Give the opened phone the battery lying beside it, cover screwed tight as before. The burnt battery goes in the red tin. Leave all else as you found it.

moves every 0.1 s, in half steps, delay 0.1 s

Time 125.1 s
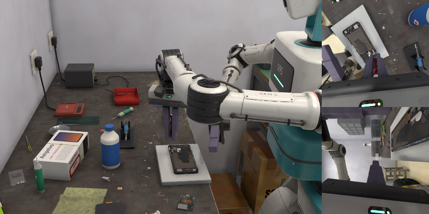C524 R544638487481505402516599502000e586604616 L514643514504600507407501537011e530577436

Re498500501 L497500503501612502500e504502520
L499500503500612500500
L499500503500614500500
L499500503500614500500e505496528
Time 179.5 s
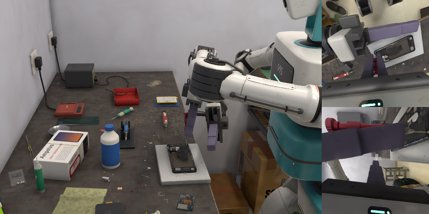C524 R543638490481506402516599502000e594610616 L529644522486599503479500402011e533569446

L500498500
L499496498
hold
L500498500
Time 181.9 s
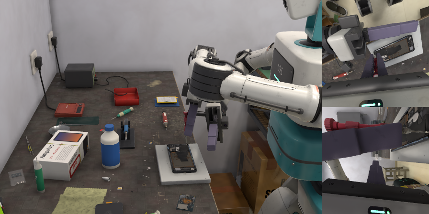C524 R543638490481506402516599502000e594610616 L529643522486599503479500402011e533569445

hold
hold
hold
hold
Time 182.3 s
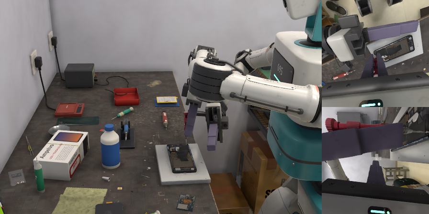C524 R543638490481506402516599502000e594610616 L529644522486599503479500402011e533569445

L500502500
hold
hold
hold
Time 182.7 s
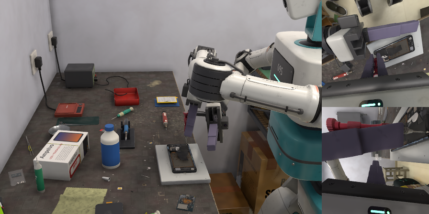C524 R543638490481506402516599502000e594610616 L529644522486599503479500402011e533569445

hold
hold
hold
hold
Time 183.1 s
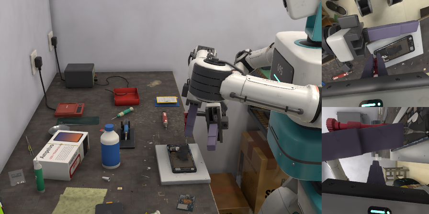C524 R543638490481506402516599502000e594610616 L529644522486599503479500402011e533569445

L498498501
hold
L500496500
hold
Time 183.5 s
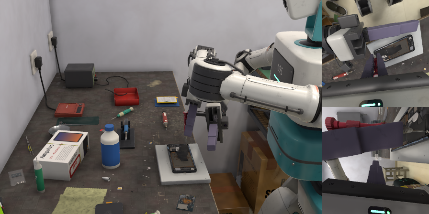C524 R543638490481506402516599502000e594610616 L529644522487599503479500402011e533569445

hold
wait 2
L501500502
hold
hold
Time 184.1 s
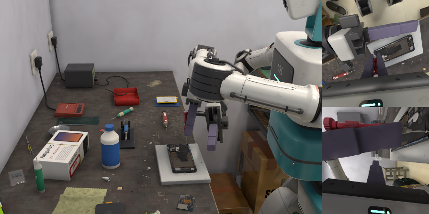C524 R543638490481506402516599502000e594610616 L529643522486599503479500402011e533569445

hold
hold
hold
hold
L499500498
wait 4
L503500501
hold
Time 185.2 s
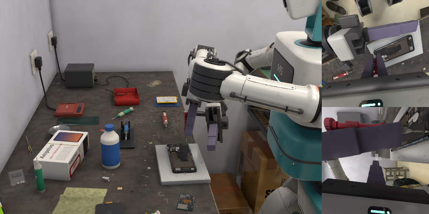C524 R543638490481506402516599502000e594610616 L529643522486599503479500402011e533569445

hold
hold
hold
hold
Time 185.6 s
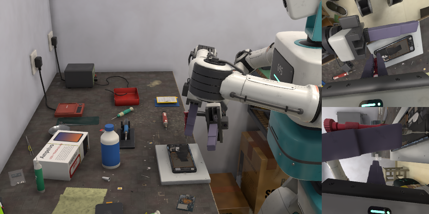C524 R543638490481506402516599502000e594610616 L529643522486599503479500402011e533569445

L498500501
hold
hold
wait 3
L500502500
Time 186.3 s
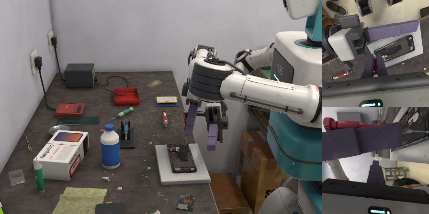C524 R543638490481506402516599502000e594610616 L529643522486599503479500402011e533569445

hold
hold
hold
hold
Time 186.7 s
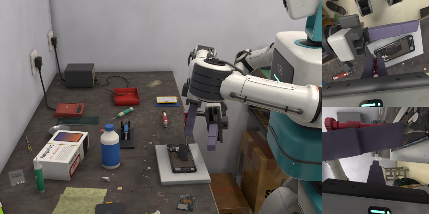C524 R543638490481506402516599502000e594610616 L529644522486599503479500402011e533569445

hold
hold
hold
hold
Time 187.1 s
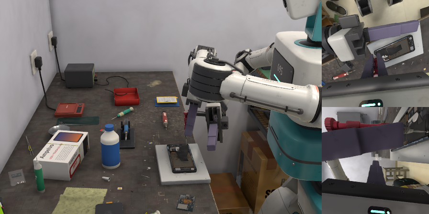C524 R543638490481506402516599502000e594610616 L529644522486599503479500402011e533569445

L499498498
hold
hold
hold
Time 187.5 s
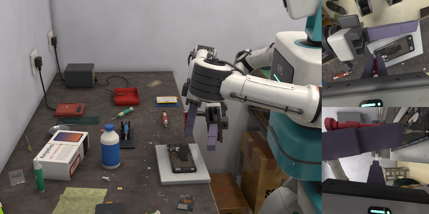C524 R543638490481506402516599502000e594610616 L529643522486599503479500402011e533569445

hold
hold
hold
hold
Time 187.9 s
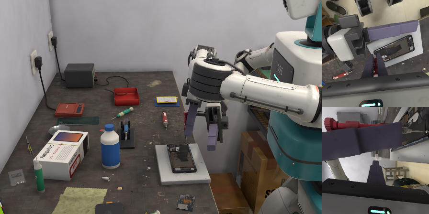C524 R543638490481506402516599502000e594610616 L529643522486599503479500402011e533569445

hold
L500502500
Le501492504
hold
L500500500
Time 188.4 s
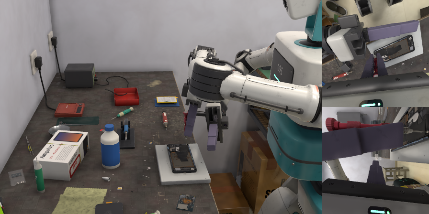C524 R543638490481506402516599502000e594610616 L529644522487599503479500402011e533568445

hold
hold
hold
hold
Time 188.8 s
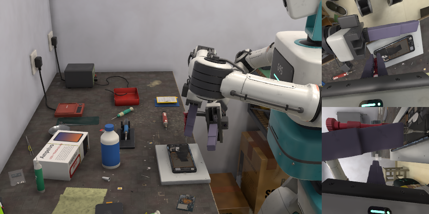C524 R543638490481506402516599502000e594610616 L529644522486599503479500402011e533568445

L500502500
hold
hold
hold
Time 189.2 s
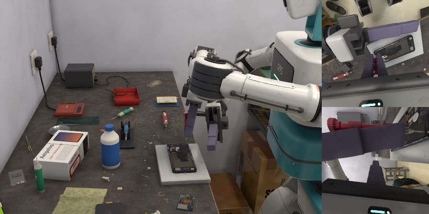C524 R543638490481506402516599502000e594610616 L529644522486599503479500402011e533568445

hold
hold
hold
hold
L498498501
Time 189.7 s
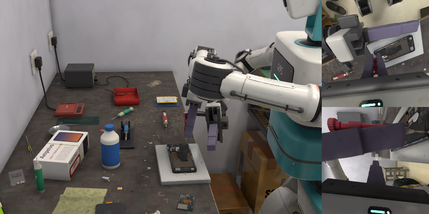C524 R543638490481506402516599502000e594610616 L529644522486599503479500402011e533568445

hold
L496500500
L496500500
L496500500
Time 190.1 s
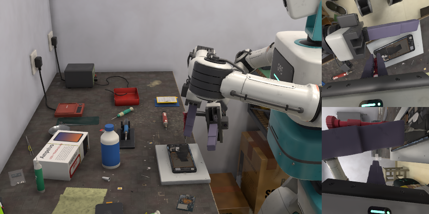C524 R543638490481506402516599502000e594610616 L528644522486599503479500402011e533568445

L496498500
hold
L498498501
L498498501
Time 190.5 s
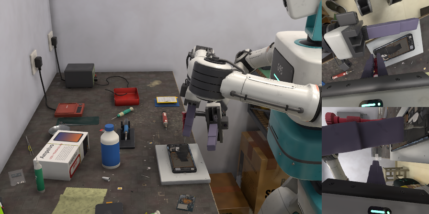C524 R543638490481506402516599502000e594610616 L527644522487599503479500402011e533568445

hold
hold
L500496500
L500492500498508501500
L497490497500546500500
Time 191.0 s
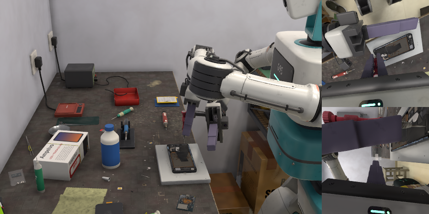C524 R543638490481506402516599502000e594610616 L527643522486599503478500402011e533568445

L492492497499586498500
L486494493499604498500
L483494494499606498500e493514473
R497494499 L478496494497606499500e496510480
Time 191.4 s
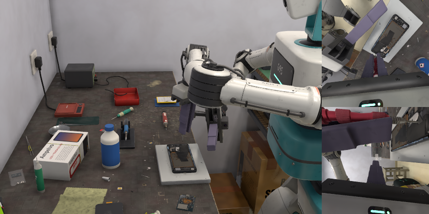C524 R543638490481506402516599502000e594610616 L525641521492599510424500435011e531570440

R493486499 L474498495498606501500e497514493
R486480497500502500500 L473498498498608501500e499514503
R478474494497504499500 L475500497498608501500e500516511
R469476493496506495500 L478500498498608501500e502514516
